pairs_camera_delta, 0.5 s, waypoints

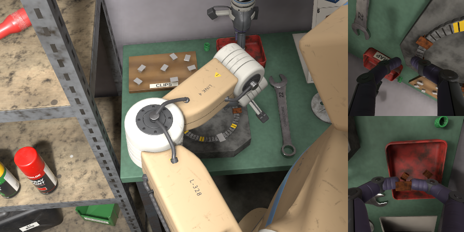R 178 -194 1102, 6 55 83, 2 -83 55, 13, tips 0 -17 130, 0 13 128. L 165 -54 1009, 12 3 99, -77 63 7, 14, tips 0 16 146, 0 -15 147. Base. Camera 896, -6 -55 -83

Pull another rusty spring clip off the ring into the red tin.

R: position x=+17 y=+3 z=+45 rotation rx=+0.1 ry=-2.5 rz=-3.6 grip=+8 thumb thumb_x=+0 thumb_y=-5 thumb_z=+0 index index_x=+0 index_y=+4 index_z=+0 | L: position x=+0 y=+0 z=+0 rotation rx=+0.3 ry=+0.0 rz=+0.0 grip=-1 thumb thumb_x=+0 thumb_y=+0 thumb_z=+0 index index_x=+0 index_y=+0 index_z=+0
